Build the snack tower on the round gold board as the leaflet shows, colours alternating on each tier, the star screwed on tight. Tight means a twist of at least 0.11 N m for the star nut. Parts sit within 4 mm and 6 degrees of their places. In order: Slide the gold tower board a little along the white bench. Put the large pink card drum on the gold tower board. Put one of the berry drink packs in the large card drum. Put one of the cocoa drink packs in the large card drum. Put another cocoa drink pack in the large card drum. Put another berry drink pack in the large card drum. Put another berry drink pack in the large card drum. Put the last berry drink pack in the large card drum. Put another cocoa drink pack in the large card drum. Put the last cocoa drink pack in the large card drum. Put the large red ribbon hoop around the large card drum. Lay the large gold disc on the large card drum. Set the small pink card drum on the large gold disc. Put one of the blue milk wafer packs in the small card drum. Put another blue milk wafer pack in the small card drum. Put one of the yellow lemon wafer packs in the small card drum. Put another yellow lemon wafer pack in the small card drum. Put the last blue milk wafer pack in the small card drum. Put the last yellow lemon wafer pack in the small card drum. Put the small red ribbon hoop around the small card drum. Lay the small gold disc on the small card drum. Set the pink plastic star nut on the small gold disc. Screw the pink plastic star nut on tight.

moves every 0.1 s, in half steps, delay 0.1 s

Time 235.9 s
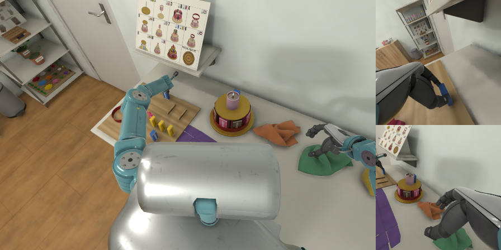C556 R584674338459591511526500596063t515508624i521585625m504586625e609668247 L437727467517594530587500450016t515476624i515434625m507456572e431648378

L510452488500502500500m500500497
L528446463500514500500m500500497e440442494
L548452439500528500500e427438484
L563458425498532499500i501510497m500500497
L569458422498532499500
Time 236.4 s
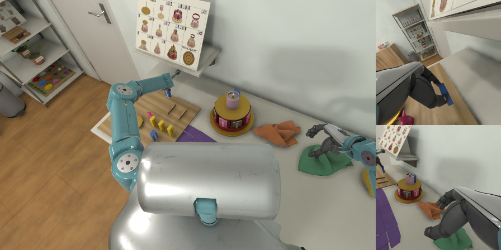C556 R584674338459590511526500596063t515508624i521585625m504586625e609668247 L443716459520594528581500442016t515475624i515433625m507456568e419637376

L577456429498530499500m500500497
L582454438500530500500
L589454449499540502500e493478496
L594454458497548500500m500499498e498476499
L596452465498548499500e512476505
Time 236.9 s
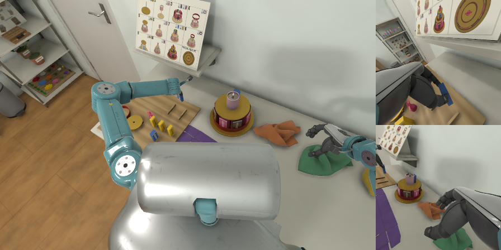C556 R584674338459591511526500596063t515508624i521585625m504586625e609668247 L464704441527594521560500420016t515475624i515433625m507456564e411630373

L599452468498542499500e519482508
L599454468500538500500e529482511
L599456468500538500500e534482512
L598450469500538500500e539472512
L596454468498536499500
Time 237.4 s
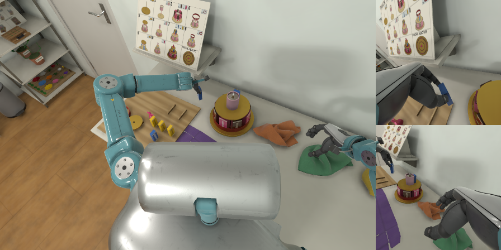C556 R584673338459591512526500596063t515508624i521585625m504586625e609668247 L490692432533594509525500403016t515475624i515433625m507455562e417625375

L594456471498534499500
L584462474500532500500
L561470480501524498500
L539480488501514498500
L521490494500508500500
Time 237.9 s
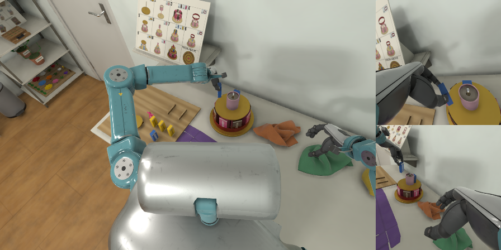C556 R584674338459591511526500596063t515508624i521585625m504586625e609668247 L513681425534594499496500400016t515475624i515433625m507455562e427620378

L513494497498506499500
hold
L501500498
hold
hold
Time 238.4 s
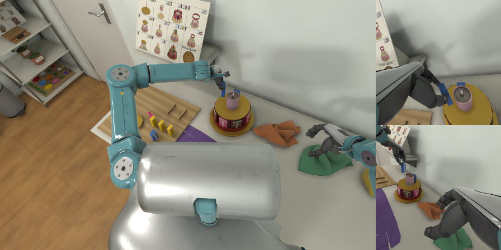C556 R584674338459591511526500596063t515508624i521585625m504586625e609668247 L516679423534594497491500400016t515475624i515433625m507455562e429620378

hold
L500524500500500497500e502504501
L502548501499502494500
L502564501499502494500
L500570500
L500568500
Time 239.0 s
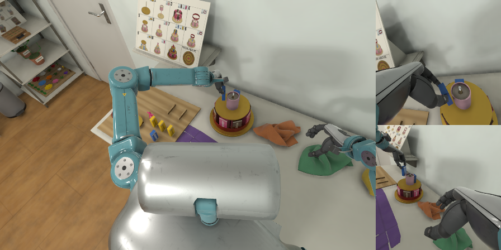C556 R584674338459591511526500596063t515508624i521585625m504586625e609668247 L517688424537593496490500400016t515475624i515433625m507455562e429623379

L503558500
L508538499e516512503
L511518499
L508506499500500503500
L503506500
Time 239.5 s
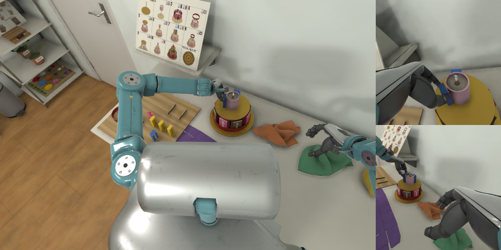C556 R584673338459591512526500596063t515508624i521585625m504586625e609668247 L518700423537593496490500400016t515475624i515433625m507455562e433629380

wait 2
Lt500492498i501508498
Lt500497500i500503500
Lt500501500i500499500
Lt500501500i500499500
Lt500502500i500498500
Lt500502500i500498500
Lt500503500i500497500
Lt500502500i500498500
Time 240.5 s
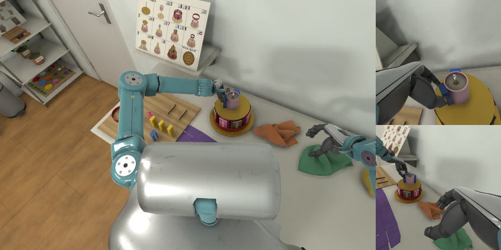C556 R584674338459591511526500596063t515508624i521585625m504586625e609668247 L519701423536593496490499400021t515478625i515430625m507455562e434629380

Lm500501505
Li500499500m500502507
L500498500m500502508
L496486499m499500506
L490474500t500499500m499499505
L477472496502502501500m500500502
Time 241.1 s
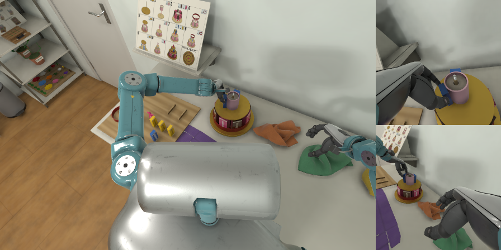C556 R584674338459591511526500596063t515508624i521585625m504586625e609668247 L518700423536593496490499400022t515480625i515428625m507457571e433628380

L462478492500506503500m500500502
L434496482501514506500
L408516473502520507500m500499501
L395526470502522507500
L393528469501522508500
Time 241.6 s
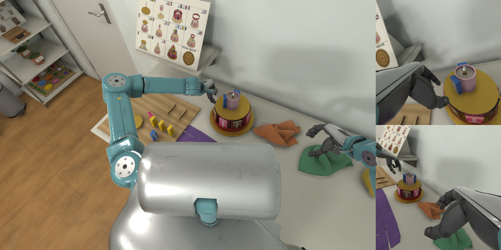C556 R584674338459590511526500596063t515508624i521585625m504586625e609668247 L504697420532594494482500402022t515479625i515427625m506457574e418627376

L393528469501524508500
L393528469501524508500
L393526469504522508500
L393528469504522508500
L393528469504524508500
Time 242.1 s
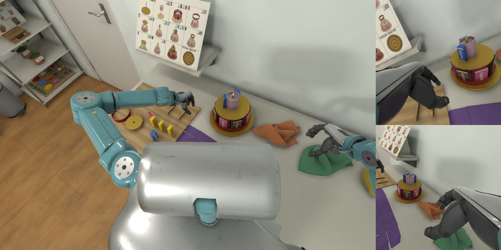C556 R584674338459590512526500596063t515508624i521585625m504586625e609668247 L475705411524597491462501408022t515479625i515427625m506456574e394632362

L395528470504524508500
L402532471504522508500
L415536477502518507500
L449540486502512504500
L480540496
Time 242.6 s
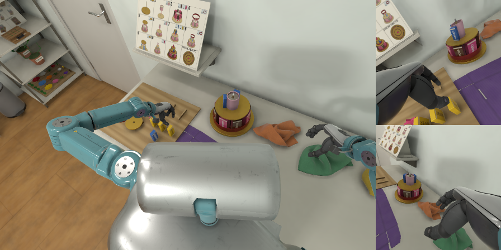C556 R584674338459590512526500596063t515508624i521585625m504586625e609668247 L449713403516598490444501417022t515479625i515427625m506456574e379637343

L496526499
hold
hold
hold
hold
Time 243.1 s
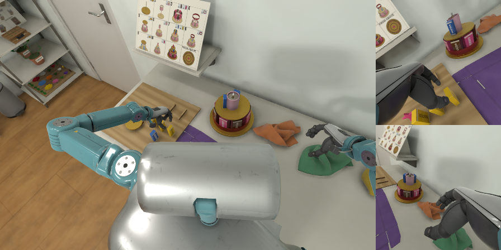C556 R584674338459591511526500596063t515508624i521585625m504586625e609668247 L446718402515598490443501418022t515479625i515427625m506456574e379637343

hold
hold
hold
L503500500
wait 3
L499514502t500505500i500495500
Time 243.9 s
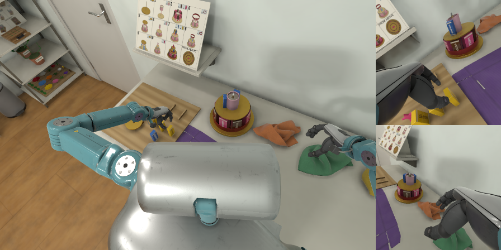C556 R584674338459591511526500596063t515508624i521585625m504586625e609668247 L446718402515598490442501418022t515479625i515427625m506456574e379637344

L499526502
L500528500
L500524500
L500522500
L500520500
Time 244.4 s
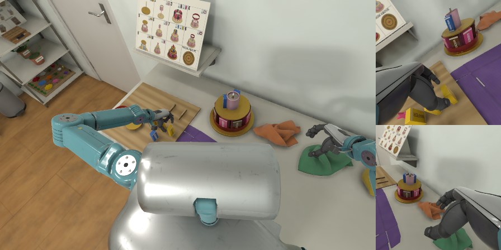C556 R584674338459591511526500596063t515508624i521585625m504586625e609668247 L446724402515598490443500418029t515483625i515422625m506456574e381637347

L500512500499500502500
L500504500
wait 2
Lt500493500i500505500
hold
Lt500493500i500505500
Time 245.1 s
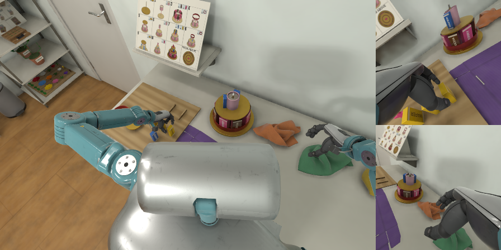C556 R584674338459591511526500596063t515508624i521585625m504586625e609668247 L446726403514598490442500418028t515482625i515423625m506456574e382637349

Lt500495500i500505500
Lt500495500i500505500
Lt500495500i500505500
Lt500499500i500502500
Lt501495499i501505499m500500499
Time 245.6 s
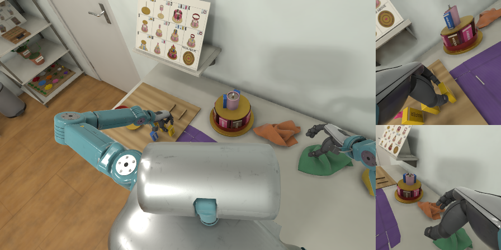C556 R584674338459591511526500596063t515508624i521585625m504586625e609668247 L446726403514598490442500418016t515474625i515430626m506456574e382637349

Lt501491498i502509498m500500497
Lt501489497i502511497
L502486501m500500497
L502462501500502500500t501489497i501511497m500500497
L514440509500504500500m500500497
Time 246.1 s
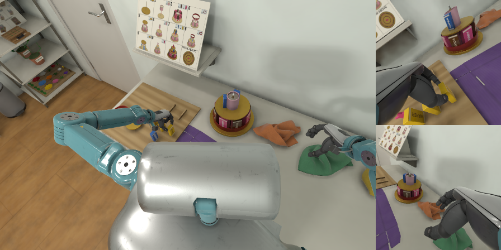C556 R584674338459591511526500596063t515508624i521585625m504586625e609668247 L446724403514598490442500418015t515473624i516431625m506456571e382637348

L533426522500506500500m500500497
L556430536500512500500
L573444547500518500500i501511498m500500497
L583456553500520500500
L585460555500518500500m500500497
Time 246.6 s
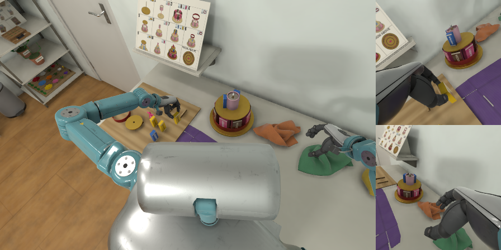C556 R584674338459591511526500596063t515508624i521585625m504586625e609668247 L459708411513598488434500425015t515473624i515431625m506456566e385635352

L585458555500518500500
L585458555500518500500
L587460551500522500500m500499498
L588460547500524500500
L591458541501522498500
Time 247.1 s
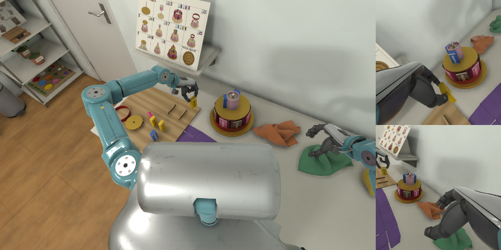C556 R584674338459591511526500596063t515508624i521585625m504586625e609668247 L482697425510598485421499439015t515473624i515431625m506455563e404631370

L593458535503518500500
L595460529503514500500e595490532
L597460524500512500500e602484525
L598460516500512500500e602490517
L596460509503512500500e602492512
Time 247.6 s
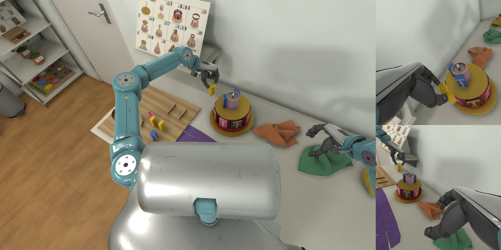C556 R584673338459591511526500596063t515508624i521585625m504586625e609668247 L507686434508598484412499452015t515473624i515431625m506455562e430629379

L581468505503510500500
L563474503501506498500
L537488499500504500500
L516496500
hold
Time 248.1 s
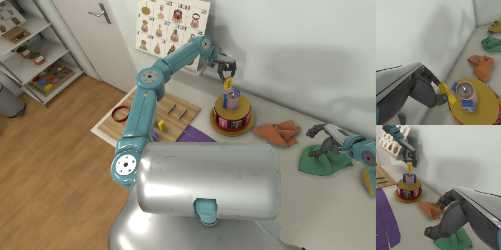C556 R584674338459591511526500596063t515508624i521585625m504586625e609668247 L524679434507598484409500458015t515473624i515431625m506455562e451628380

hold
hold
hold
L497522500498498496500
L496548499495498493500
L497566500497498495500
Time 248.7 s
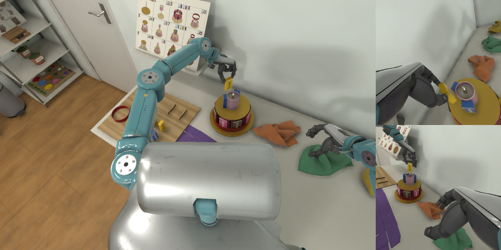C556 R584674338459591512526500596063t515508624i521585625m504586625e609668247 L524682434509598483410501457015t515473624i515431625m506455562e451629380

L500570500
L501566498
L500558497
L502538494
L505520491
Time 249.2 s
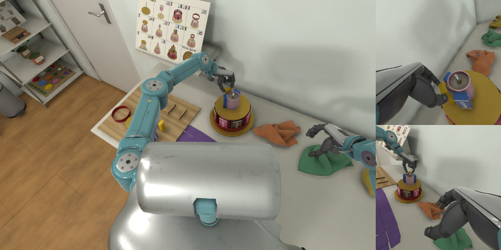C556 R584674338459591511526500596063t515508624i521585625m504586625e609668247 L524699434511598482410502457015t515473624i515431625m506455562e452639380

L504508493502500501500
L501506496503500503500
hold
hold
Lt501492498i501508498
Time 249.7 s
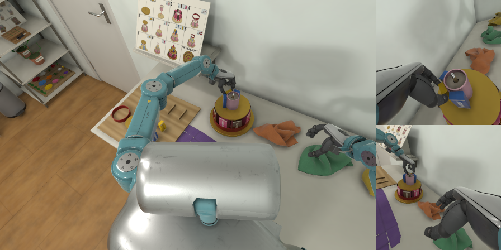C556 R584674338459591511526500596063t515508624i521585625m504586625e609668247 L525701433510598484410502457016t515474624i515431626m506455562e451640380

Lt500497500i500503500
Lt500501500i500499500
Lt500501500i500499500
Lt500502500i500498500
Lt500502500i500498500
Lt500503500i500497500
Lt500503500i500498500m500501502
Li500499500m500501506
Li500501500m500501508
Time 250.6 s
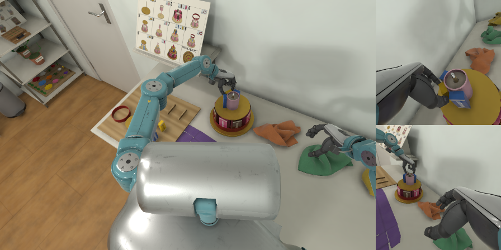C556 R584674338459591511526500596063t515508624i521585625m504586625e609668247 L525701433510598484410502457022t515478625i515427626m506455563e451640380

L500498500m500501507
L499488504m500500506
L495476506
L488470505e485476503
L474472500503498503500
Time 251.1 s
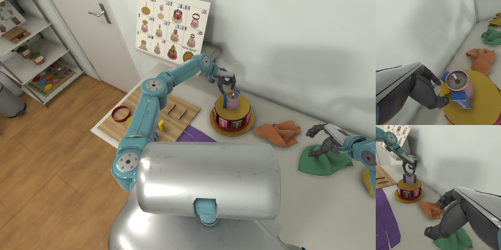C556 R584674338459591511526500596063t515508624i521585625m504586625e609668247 L524698433510598484410502457022t515479625i515428626m507457573e451639380

L444488495508492506500
L415506487512486507500
L398518483512484507500
L396520481512484507500
L397520480512486510500e410472474
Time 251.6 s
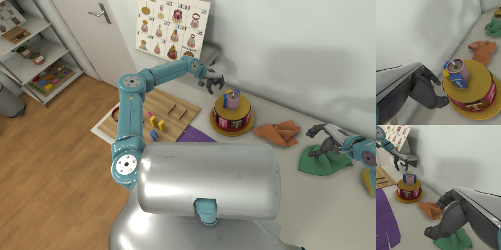C556 R584673338459590512526500596063t515508624i521585625m504586625e609668247 L507697432506600492414501449022t515479625i515428626m507457574e430631380

L399520478512486510500e412482469
L399520478511484509500e411502463
L396522481511484509500
L396518484512484510500
L398520483511484512500
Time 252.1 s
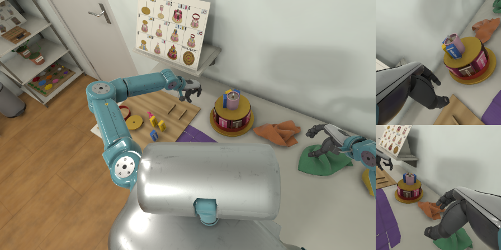C556 R584674338459590511526500596063t515508624i521585625m504586625e609668247 L479702427498600504422501437022t515479625i515428626m507457574e406629371

L398520483510484513500
L398520483510486513500
L398520483510486513500
L398520483510484513500
L398522483510484513500
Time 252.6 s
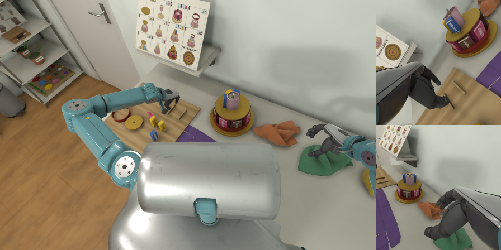C556 R584674338459590512526500596063t515508624i521585625m504586625e609668247 L451707422486598513432500427022t515479625i515428626m507457574e388634356

L399522484510484513500
L411526486508486512500
L428532487508488509500
L457536493
L484534497
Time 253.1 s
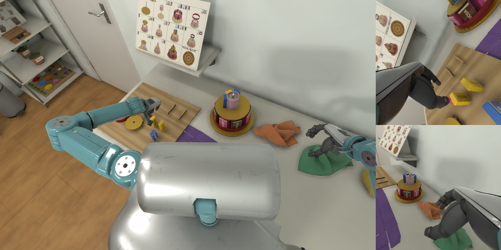C556 R584674338459590512526500596063t515508624i521585625m504586625e609668247 L426714418474595519442500418022t515479625i515428626m507457574e379637343

L498522499
L500508500
L500502500502500501500
hold
hold
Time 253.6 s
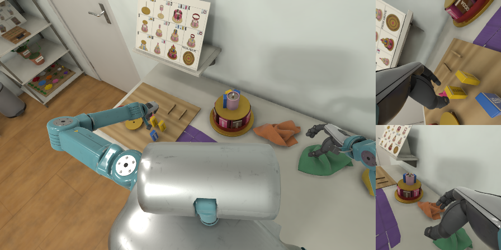C556 R584674338459591511526500596063t515508624i521585625m504586625e609668247 L424719418473594520443501418022t515479625i515428626m507457574e379637344

hold
L500512503499498502500t500505500i500495500
L500524503e512494523
L500528500m500500501e512494520
L501526498e510496516
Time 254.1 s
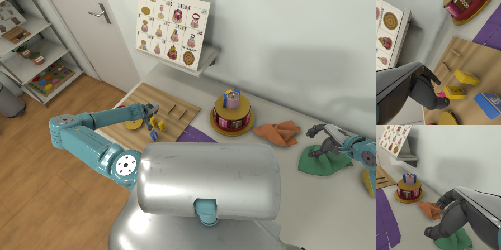C556 R584673338459591512526500596063t515508624i521585625m504586625e609668247 L424721418472594519443500418027t515482625i515424626m507456574e380636346

L500522500
L500518500
L500510500
L500504500
hold
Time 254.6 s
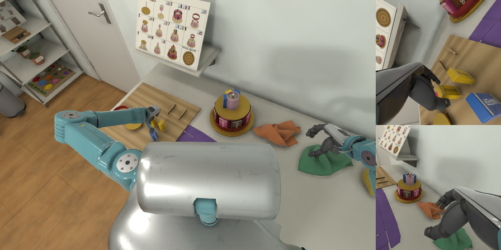C556 R584674338459591511526500596063t515508624i521585625m504586625e609668247 L424727418472594519443500418029t515483625i515423626m506457575e383636349

hold
Lt500493500i500506500
hold
Li500506500
Lt500495500i500506500
Lt500495500i500506500
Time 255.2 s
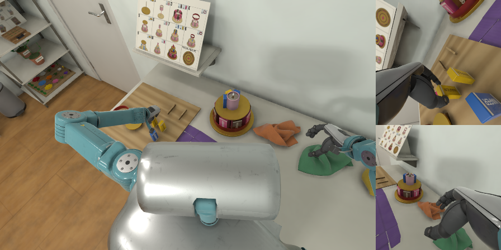C556 R584674338459591511526500596063t515508624i521585625m504586625e609668247 L424727418472594519443500418020t515477625i515428626m507457575e383636349

Lt500495500i500506500
Lt500497499i500504499
Lt501494498i501508498m500500498
Lt501490497i502511497m500500497
Lt501489497m500500497
